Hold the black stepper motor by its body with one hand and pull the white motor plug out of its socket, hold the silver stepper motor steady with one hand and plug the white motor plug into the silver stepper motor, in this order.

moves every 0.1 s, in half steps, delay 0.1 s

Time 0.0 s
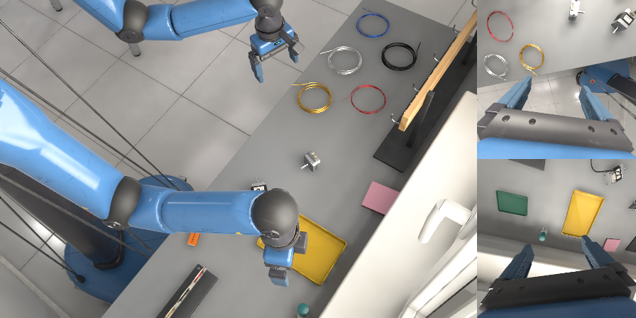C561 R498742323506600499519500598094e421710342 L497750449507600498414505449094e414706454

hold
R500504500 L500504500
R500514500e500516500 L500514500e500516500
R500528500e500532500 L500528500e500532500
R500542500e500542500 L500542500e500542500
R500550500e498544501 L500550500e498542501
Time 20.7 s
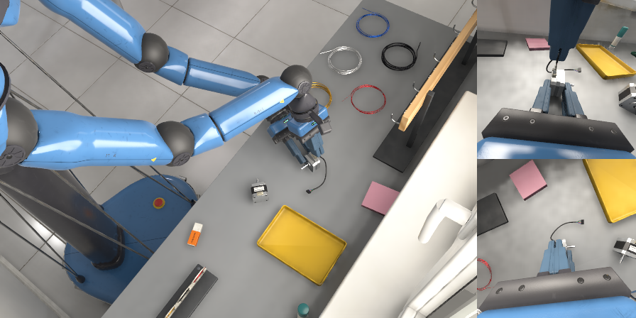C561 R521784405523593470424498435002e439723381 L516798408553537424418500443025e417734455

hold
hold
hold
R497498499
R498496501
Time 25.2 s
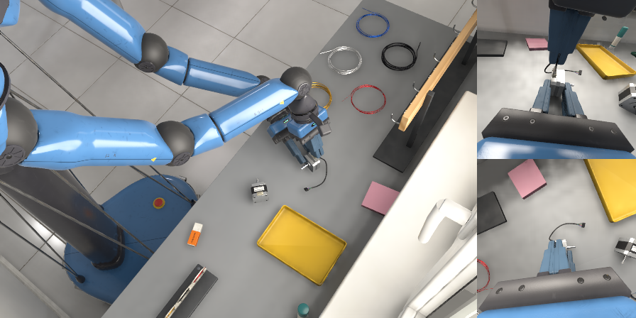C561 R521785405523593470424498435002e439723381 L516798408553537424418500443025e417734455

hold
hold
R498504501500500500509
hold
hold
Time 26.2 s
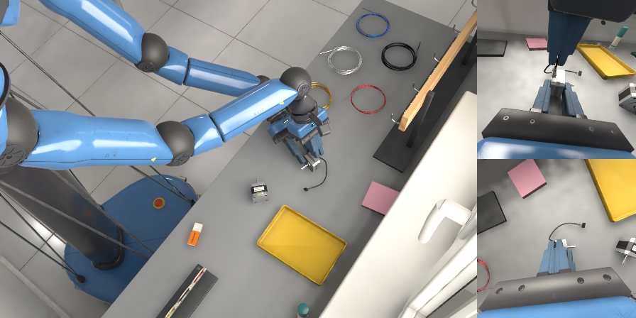C561 R521786405523593470424498434003e439723381 L516798408553537424418500443025e417734455

R500506500
R500506500
hold
hold
hold
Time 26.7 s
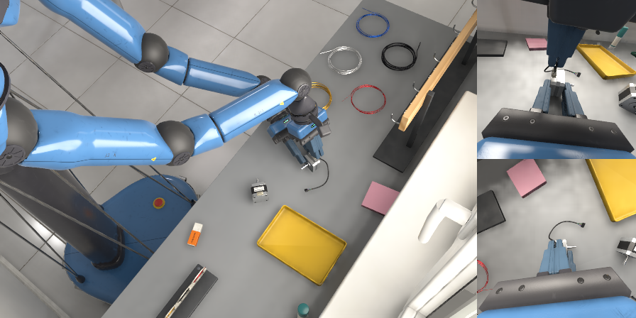C561 R521786405523593470425498434003e439723382 L516798408553537424418500443025e417734455

hold
hold
hold
hold
hold
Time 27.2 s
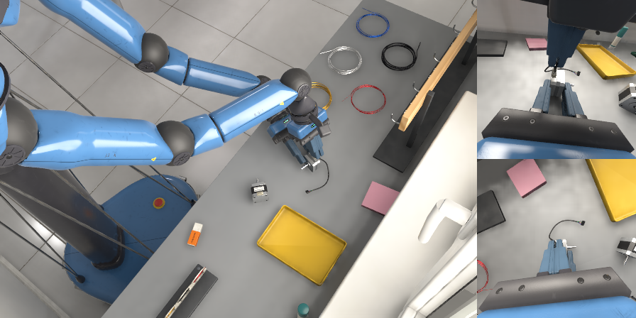C561 R521786405523593470425498434003e439723382 L516798408553537424418500443025e417734455

hold
hold
hold
hold
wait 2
R497504499
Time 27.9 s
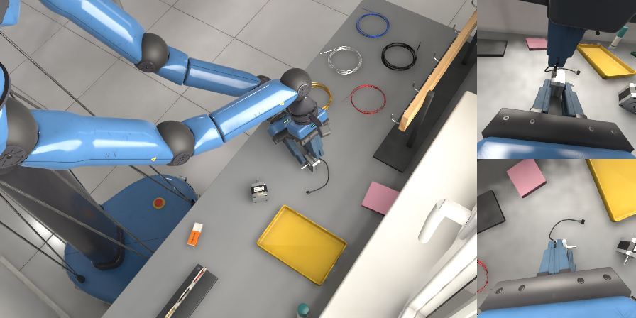C561 R521786405523593470425498434003e439723382 L516798408553537424418500443025e417734455

R497506499
R500506500
R500506500
R499506498
R499506498
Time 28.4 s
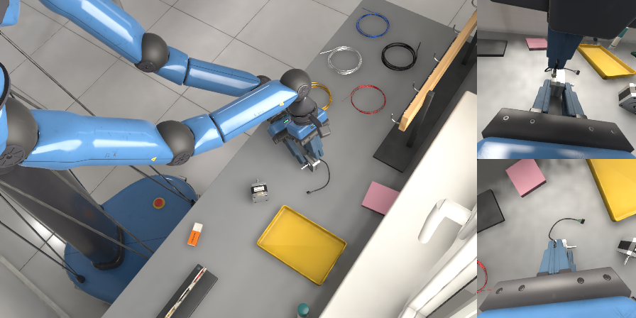C561 R521787405523593470424498434003e439723382 L516798408553537424418500443025e417734455

hold
hold
hold
hold
hold
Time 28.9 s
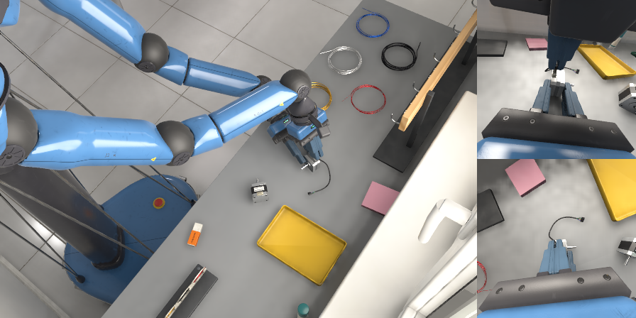C561 R521788405523593471424498434003e439723382 L516798408553537424418500443025e417734455

hold
hold
hold
R500504500500500500490
R501504497
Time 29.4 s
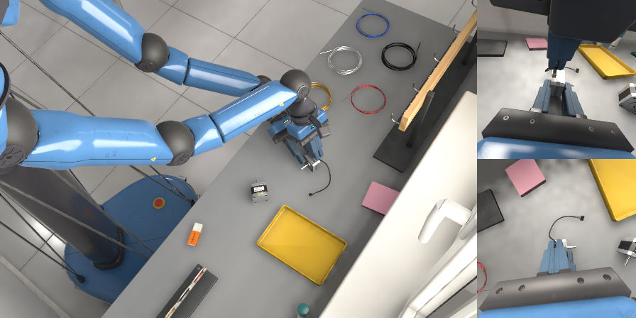C561 R521788405523593471424498434003e439723382 L516798408553537424418500443025e417734455

hold
hold
R501506497
R501508497
R501510497
